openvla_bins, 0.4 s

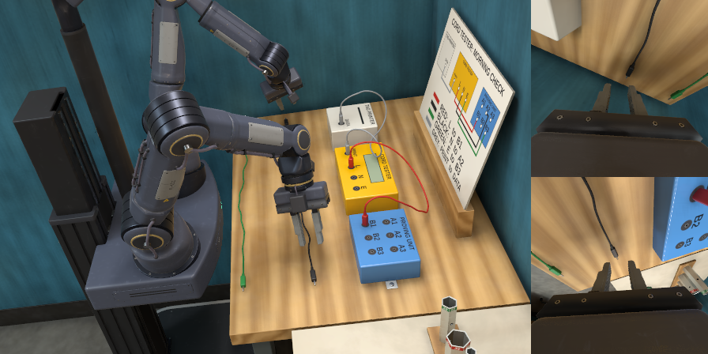R 100 136 1303, 22 95 22, 94 -15 -30, 30. L 64 -222 1765, 20 40 90, -90 44 0, 30. Camera 1003, -13 -78 -61

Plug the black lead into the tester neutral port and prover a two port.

128 157 127 91 88 135 69 125 141 150 154 125 178 69
